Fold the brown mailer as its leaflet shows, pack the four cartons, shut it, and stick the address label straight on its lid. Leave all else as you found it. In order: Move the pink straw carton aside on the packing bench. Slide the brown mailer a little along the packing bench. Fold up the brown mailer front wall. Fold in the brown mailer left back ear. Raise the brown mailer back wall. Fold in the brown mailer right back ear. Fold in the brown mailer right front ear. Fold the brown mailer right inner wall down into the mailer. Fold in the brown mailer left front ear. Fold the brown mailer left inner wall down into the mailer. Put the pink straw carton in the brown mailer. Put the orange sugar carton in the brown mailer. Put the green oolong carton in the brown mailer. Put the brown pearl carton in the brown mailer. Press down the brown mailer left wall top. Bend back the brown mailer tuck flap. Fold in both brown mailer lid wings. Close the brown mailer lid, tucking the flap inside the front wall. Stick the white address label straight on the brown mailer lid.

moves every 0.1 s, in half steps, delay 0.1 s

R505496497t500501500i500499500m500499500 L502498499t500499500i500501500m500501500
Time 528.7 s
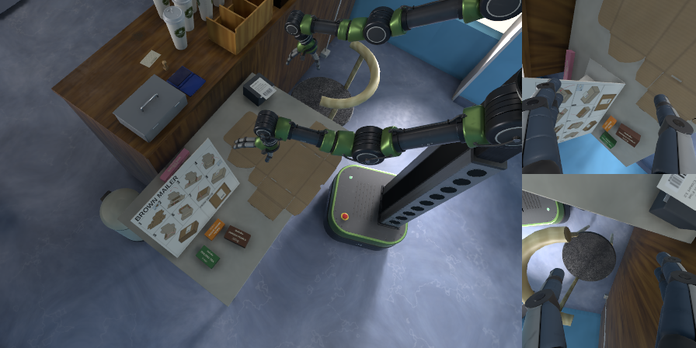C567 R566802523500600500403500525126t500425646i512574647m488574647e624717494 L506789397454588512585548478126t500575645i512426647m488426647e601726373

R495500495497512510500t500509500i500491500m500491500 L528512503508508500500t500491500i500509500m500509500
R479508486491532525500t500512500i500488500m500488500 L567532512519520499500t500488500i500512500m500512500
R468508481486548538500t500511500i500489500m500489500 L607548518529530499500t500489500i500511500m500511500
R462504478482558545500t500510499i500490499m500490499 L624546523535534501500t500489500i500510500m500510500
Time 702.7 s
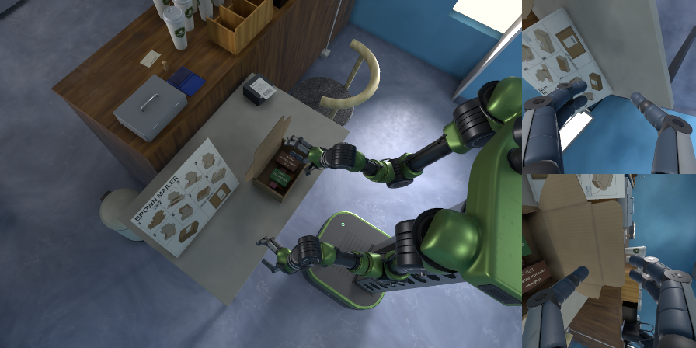C567 R543772394422534553472406520057t500462645i512537647m488537647e650788376 L516802303433564538518564425061t500540645i512461646m488461646e630789285

L480510606574472485500
L486510600574472480500
L489512594571472473500
R498498501 L495512590568470469500
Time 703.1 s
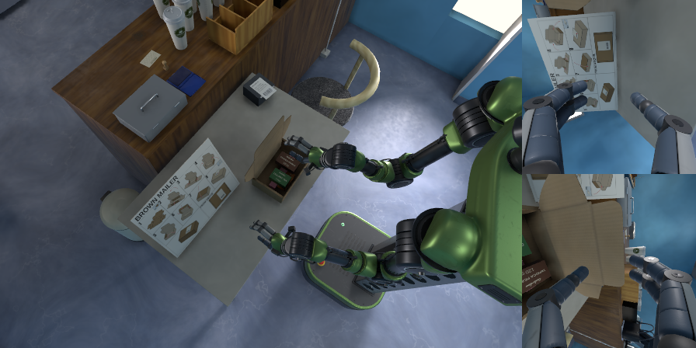C567 R543771394422534553472406520057t500462645i512537647m488537647e650788376 L512803321429548551533587463061t500540645i512461646m488461646e626789284

R484498514 L500512585564470461500
R466498528 L507512583561472456500
R452498539498500499500 L512512578558472451500
R447500542 L515514576555474448500
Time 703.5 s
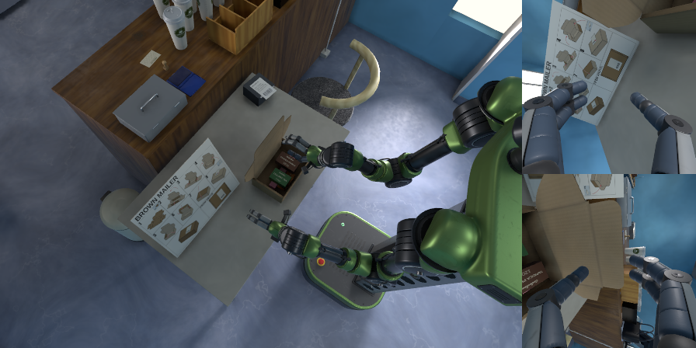C567 R540771396422534553473406520057t500462645i512537647m488537647e648787376 L511806337429543555554584505061t500540645i512461646m488461646e622790284

R445502543497500497500 L520516572552474445500
R446508539495500495500 L525514571548476443500
R451516537494500490500 L530514566546478438500
R459530530492500490500 L532514565544482437500
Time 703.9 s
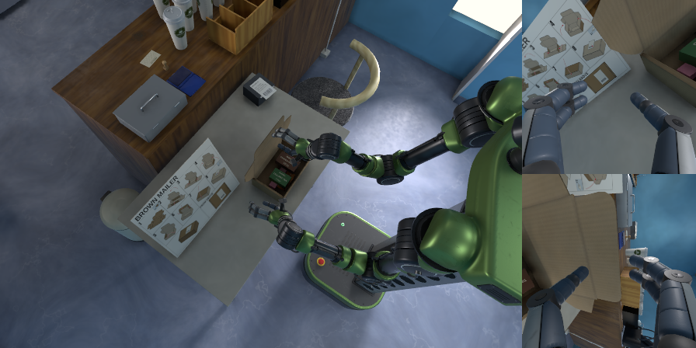C567 R530772403423536552471407521057t500462645i512537647m488537647e640784378 L514809349434547558573556538061t500540645i512461646m488461646e619790285

R469544523496500493500 L535516561540484436500
R479552515499500496500 L535520555534486441500
R490540508 L528534541524490455500
L520548526516494471500
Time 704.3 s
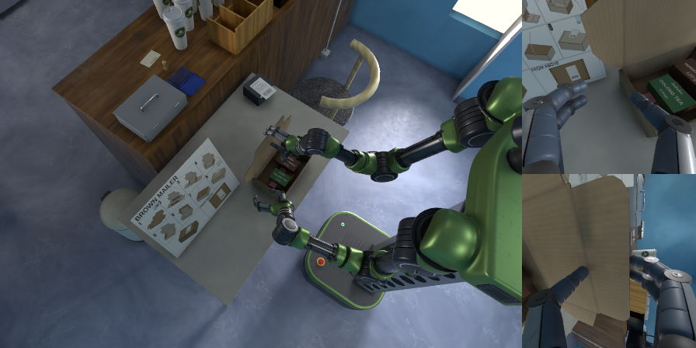C567 R524779408425541551466409524057t500462645i512537647m488537647e635782380 L520812360447556564582515555061t500540645i512461646m488461646e615790285

L511556513
L505554505503500495500
L502544501
L502532501500500500500
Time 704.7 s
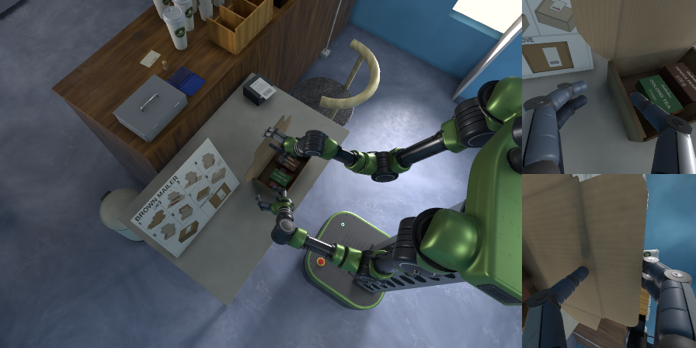C567 R523782408425541551466409523057t500462645i512537647m488537647e635783380 L522821364452558566581500558061t500540645i512461646m488461646e615790285

L502518501
hold
hold
hold
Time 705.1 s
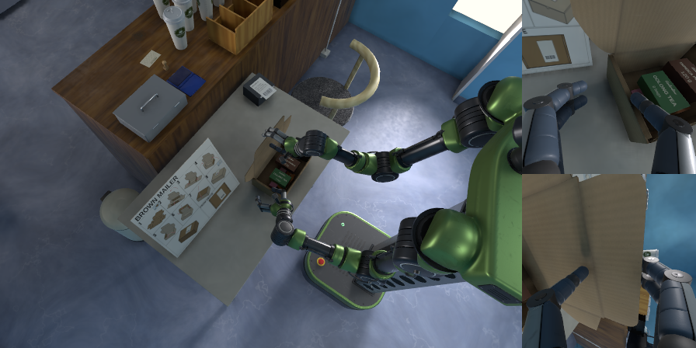C567 R523782408425541551466409523057t500462645i512537647m488537647e635783380 L522824364452557567581500558061t500540645i512461646m488461646e615790286

hold
L502508499t500501501
R500498500
R498498499
hold
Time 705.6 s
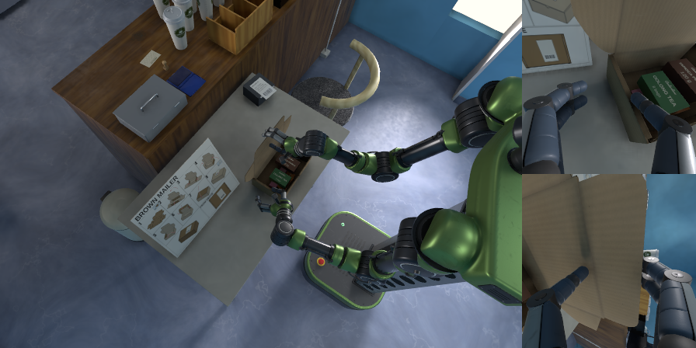C567 R523782408425541551466409523057t500462645i512537647m488537647e635783380 L522824364453557567581499558062t500540645i512461646m488461646e615790286

hold
hold
R507502496514500518500
R512508493525500538500
R520512489534502550500
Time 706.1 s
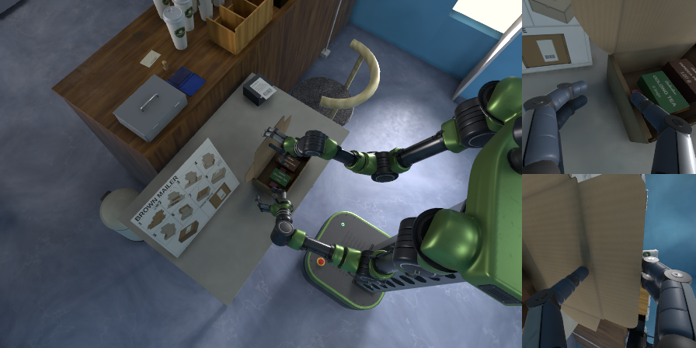C567 R523781408424539552468408522057t500462645i512537647m488537647e636783380 L522824364453557567581499558062t500540646i512461646m488461646e615790286

R522512487538502553500
R520516489537502555500
R519522491539502556500
R519532491539500556500t500500501
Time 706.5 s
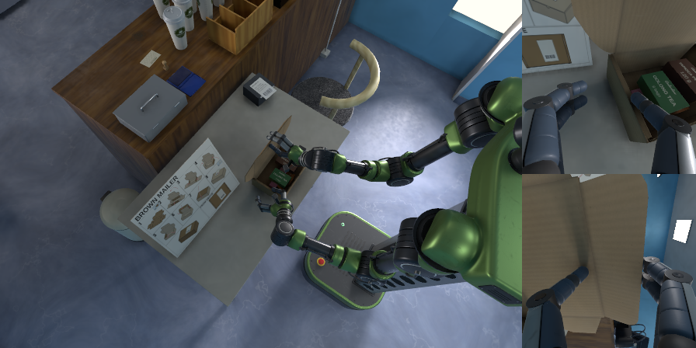C567 R526783406418504558497400502058t500462645i512538647m488538647e653788378 L522824364453557567581499558062t500540646i512461646m488461646e615790286

R520542489538498552500
R518554486528496541500t500498501i500498499
R518564486518496525500t500496501m500497499
R518570488506496510500
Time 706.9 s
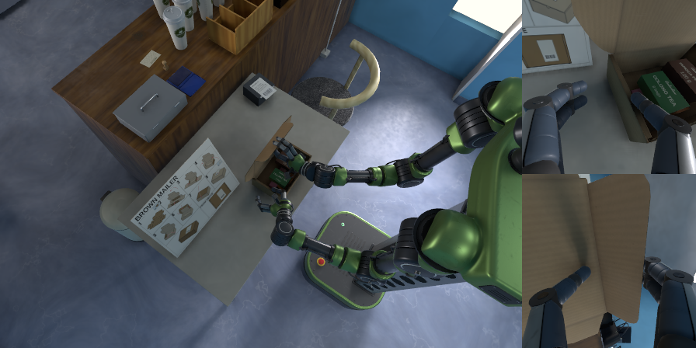C567 R529787404423468555526405482059t500464646i512540647m488540647e662790377 L522824364453557567581499558062t500540646i512461646m488461646e615790286

R515568491499498498500t500499500i500495500m500494500
R510548494496500493500i500495500m500494500
Ri500494500
Ri500493500m500493500
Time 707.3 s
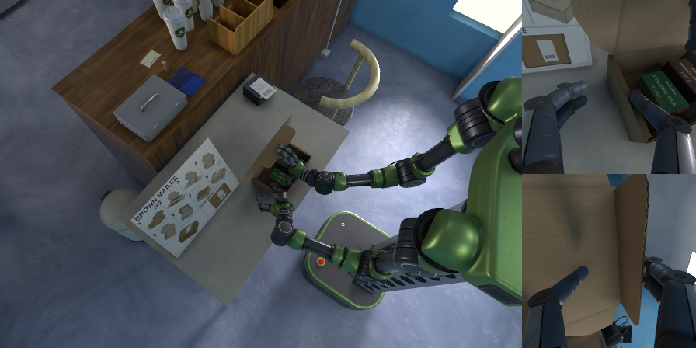C567 R531798402423465553529406481061t500461646i512540646m488540647e665790377 L522824364453557567581499558062t500540646i512461646m488461646e615790286

hold
Ri500493499m500493499 Lt500499500
Lt500499500
Rm500493499 Lt500500499
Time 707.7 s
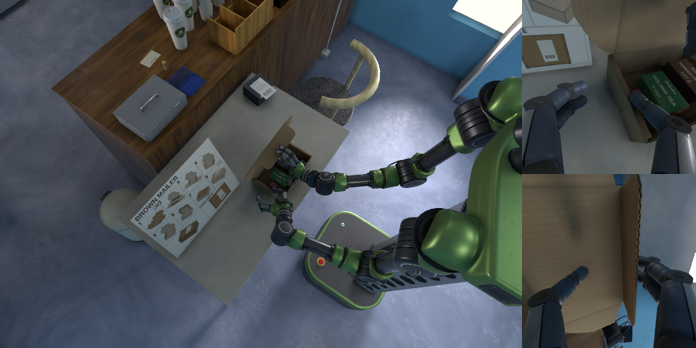C567 R532798402422466553528406481059t500461646i512538647m488538647e665790377 L522824364453557567581499558062t500540646i512461646m488461646e615790286

Lt500501500
R499502502i500495500
R498484501498500499500
R493460502496502501500
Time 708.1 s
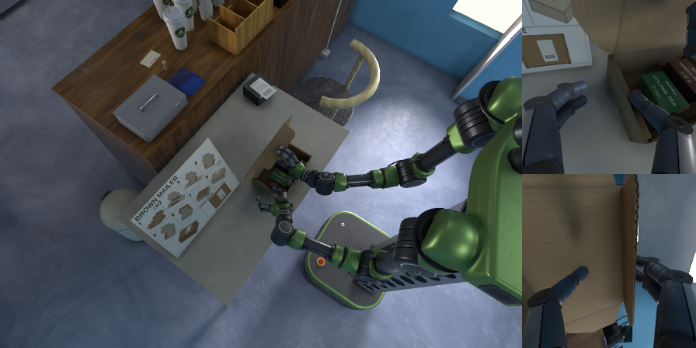C567 R532799402422466553528406481057t500461646i512536646m488536646e665790377 L522824364453557567581499558062t500540645i512461646m488461646e615790286

R503440497485498500500m500496500 Lt500500501
R520432489473492499500i500498500m500498500
R551450472457482499500i500499500m500499500 L502490499
R579476461443476504500i500504500m500501500 L502468499
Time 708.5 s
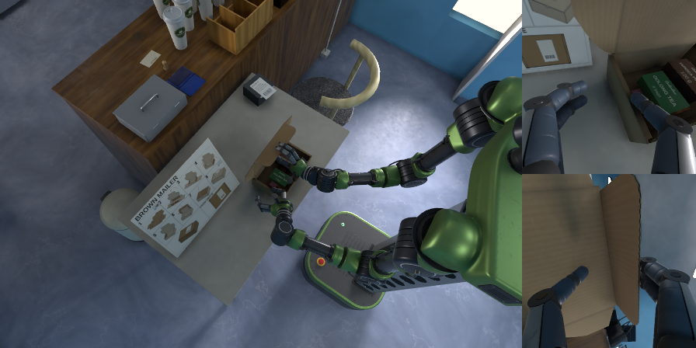C567 R532791402422470555528405488054t500461646i512533646m488534646e666790378 L522824364453557567581499558062t500540645i512461646m488461646e615790286

R589500468433474509500t500499500i500505500m500502500 L498448499500500506500
R586510490429478512500m500502500 L492432500508498510500
R573512520424482513500i500503500m500503500 L486430498515496514500
R561514543420484514500i500502500m500503500 L478428498522496520500
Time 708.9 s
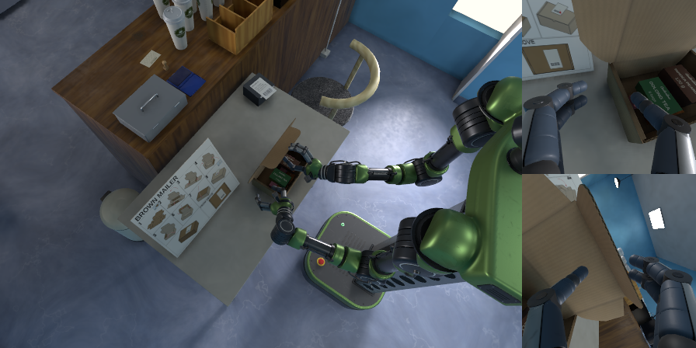C567 R545789397415487551530409528058t500461646i512537646m488536647e683790379 L521817364451556567581500558062t500540646i512461646m488461646e615791286

R553512558420486514500 L472428497525496523500
R550512563420488514500 L470430496525494523500
R545514572423490510500 L480446497520496518500
R539518581424494507500 L490470497
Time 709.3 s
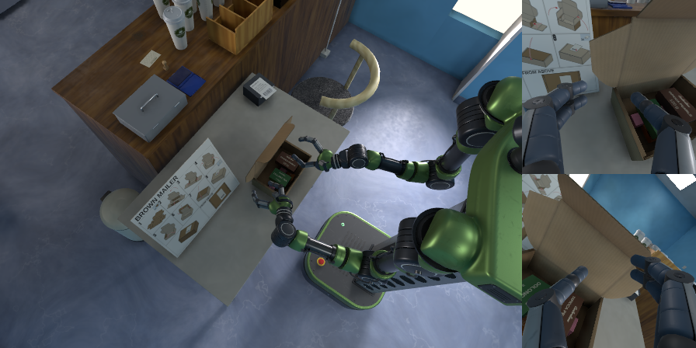C567 R555792405411504545532434568060t500461646i512538646m488538647e694788374 L517804364444540572579502561062t500540646i512461646m488461646e615790286

R531522595429496502500
R524528604432496498500
R520530611435498495500
R520532613436498493500 L502500501
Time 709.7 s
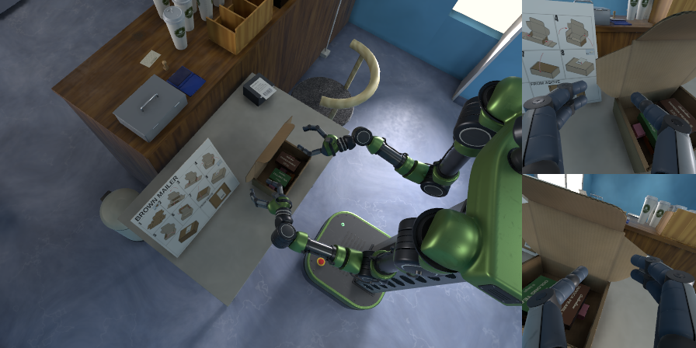C567 R561797421409521537530470590060t500461646i512538646m488538647e688789369 L515800364441534574579502562062t500540646i512461646m488461646e616790286

R517522585452498495500
R510512546474500497500
hold
R502500499
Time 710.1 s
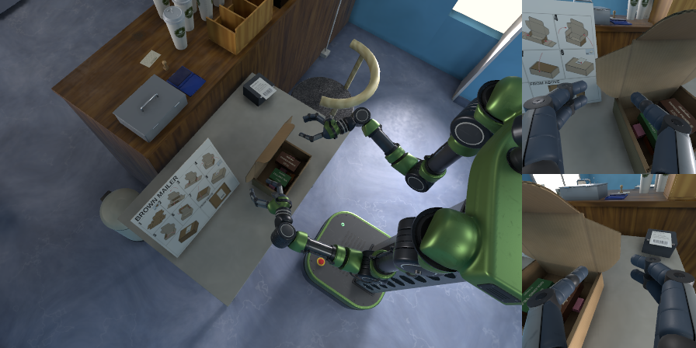C567 R563801436410533527528498596060t500461646i512539646m488538647e677790374 L515801364441534574579502562062t500540646i512461646m488461646e616790286

hold
hold
hold
hold
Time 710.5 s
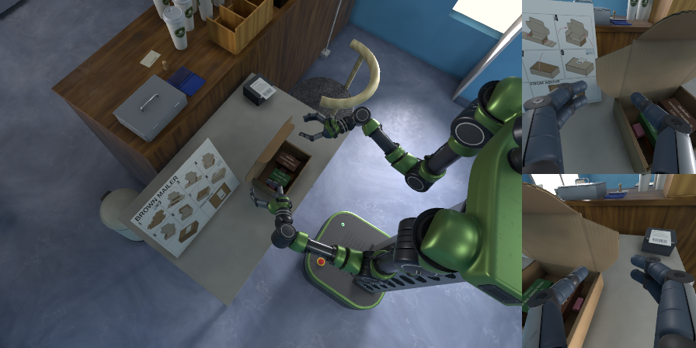C567 R563801436410534528529498596060t500461646i512539646m488538647e677790374 L515801364441534574579502562062t500540646i512461646m488461646e616790286

R502500499
hold
hold
hold
R483498510500496500500 L482498512500504500500
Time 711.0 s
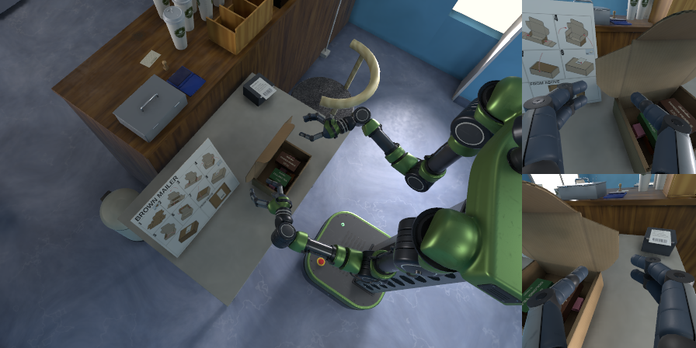C567 R563802436410534528529498596060t500461646i512539646m488538647e677790374 L515801364441534574579502562062t500540646i512461646m488461646e616790286

R466498520498492499500 L463498523501508498500
R451496530498488499500 L448498534501512498500
R447498529498488499500 L445500537501514496500
R445496521498488499500 L456500542501514498500
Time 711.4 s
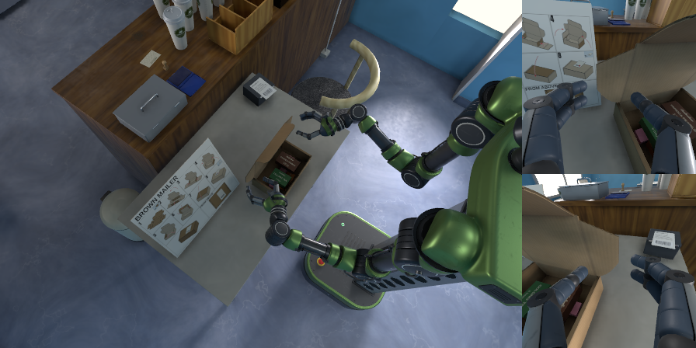C567 R559801439409534524525499597060t500461646i512539646m488538647e672791379 L510801367444534576581502559062t500540646i512461646m488461646e608790288

R447496506500490500500 L471496546500512500500
R448494486503494503500 L492496552503506505500
R453498473508502508500t500501499i500499500m500499500 L506498553505498512500
R468504473520508518500t500504499i500497500m500497500 L512504540510490525500t500495499i500504500m500504500
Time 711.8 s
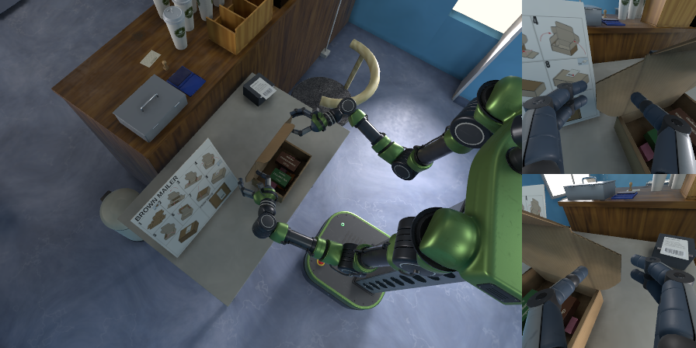C567 R549801441408534518519499598060t500461646i512539646m488538647e665790387 L504801375450534580585501553062t500540646i512461646m488461646e598789292

R487510480528516526500t500503500 L513510522513484537500t500497499i500503500m500503500
R502510486528526526500t500505500i500496500m500496500 L515512504515474535500t500496499i500503500m500503500
R508508486521536522500t500502500 L517508498514464526500t500491499i500507499m500507499
R509504482509548515500t500506499i500496499m500496499 L521504497511452511500t500485497i500512498m500512498
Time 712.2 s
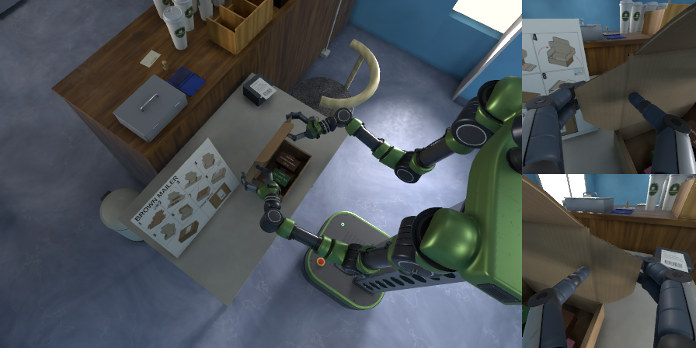C567 R544802437406519530528489595055t500464645i512536646m488536647e668790383 L506802381439519577579511560056t500537645i512464646m488464646e604790290

R510502480497556510500t500511498i500491499m500491499 L523500498510444501500t500483497i500514498m500514498
R509500475490560506500t500517496i500486498m500487498 L527498501508440494500t500489498i500510499m500510499
R507498473488560505500i500488498 L530498504506442491500t500494499i500510499m500509499
R506494469487546501500t500512497i500487498m500487498 L533496507503454488500t500510503i500497501m500496501
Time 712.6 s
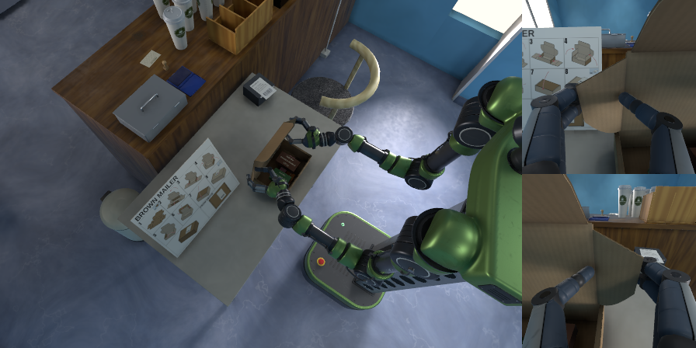C567 R546803435419513557556489582040t500473644i512531646m488531646e677790376 L508802380418513555557510582031t500521642i512472645m488473645e615790285

R507490467489530495500t500492503i500500501m500500501 L533494507499470487500t500509503i500499502m500497502
R508490469489508487500i500502502m500502502 L532492504492490483500i500498502
R508492477490498483500m500504502 L527494501488504484500t500502501
R508496486493494486500i500502501m500502501 Li500503500
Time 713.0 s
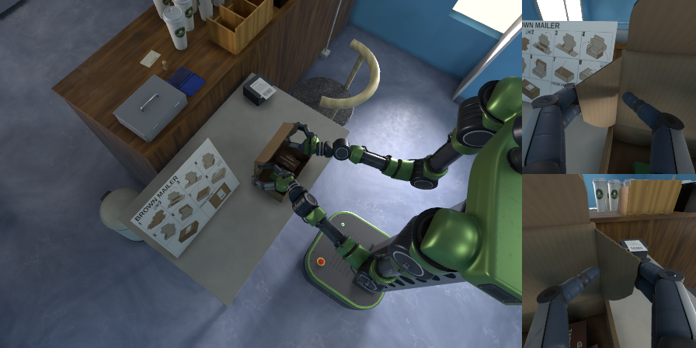C567 R547802430433519571572493570034t500475644i512527646m488527646e680790376 L513802380409519537539507592042t500528645i512470647m488470647e617790281

Ri500500501 Lm500502500
Li500504500
Ri500498500 Li500504499m500503499
Rm500498499 Li500504499
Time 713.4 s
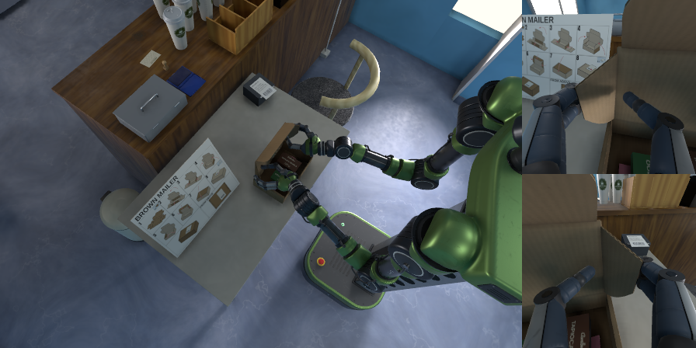C567 R548802429432525569569490572041t500471645i512530648m488530647e680790376 L515802380412525539543509590041t500529646i512470647m488470647e617790281

R503498497i500497499 L504498499498500499500i500504499m500503499
R505494495497498497500t500501500 L507496498497502497500t500498500
R507494489494494490500t500502500i500496499m500497499 L511496499494506490500t500497499m500503499
R508492486488490484500t500507498i500492498m500493498 L515494498490512483500t500492498i500507499m500507499
